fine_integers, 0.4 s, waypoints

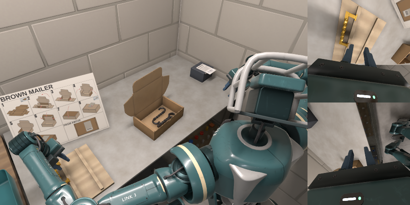R 385 -239 164, 32 13 -94, -93 -12 -33, 32. L 343 603 108, 13 -30 -94, 40 -86 33, 32. Base. Camera -207 449 825, 68 -30 -67, -41 -91 0
38483,-23896,16449,-21333,18446,-2256,3233,34291,60348,10820,27449,6050,859,3157,0,0,0

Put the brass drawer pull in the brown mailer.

38508,-23873,16430,-21334,18446,-2254,3233,34458,61256,10778,25912,11006,149,3157,2,-8,2
